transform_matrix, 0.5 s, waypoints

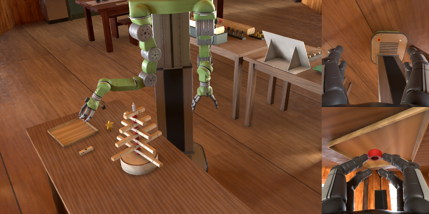R 262 -603 79, 17 -62 -77, 96 27 0, 26, tips 18 -21 146, 18 21 146, -18 14 145, -18 -15 145. L 251 172 90, 0 0 -100, 0 -100 0, 126, tips 18 74 147, 18 -74 147, -18 -74 147, -18 74 147. Base. Camera 2102 -140 1131, -88 2 -48, 5 100 -6
right matrix: -0.203 0.964 0.172 0.262 0.739 0.266 -0.619 -0.603 -0.643 0.001 -0.766 0.079; gripper: 0.026; thumb: 0.018 -0.021 0.146; index: 0.018 0.021 0.146; middle: -0.018 0.014 0.145; ring: -0.018 -0.015 0.145
left matrix: 1.000 0.000 -0.001 0.251 0.000 -1.000 0.001 0.172 -0.001 -0.001 -1.000 0.090; gripper: 0.126; thumb: 0.018 0.074 0.147; index: 0.018 -0.074 0.147; middle: -0.018 -0.074 0.147; ring: -0.018 0.074 0.147
base: 0.000 0.000 0.000

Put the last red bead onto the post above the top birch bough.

right matrix: -0.199 0.965 0.168 0.335 0.738 0.260 -0.622 -0.546 -0.645 0.001 -0.765 0.159; gripper: 0.010; thumb: 0.018 -0.014 0.144; index: 0.018 0.011 0.143; middle: -0.018 0.009 0.143; ring: -0.018 -0.010 0.144
left matrix: 1.000 0.000 -0.001 0.252 0.000 -1.000 -0.001 0.172 -0.001 0.001 -1.000 0.090
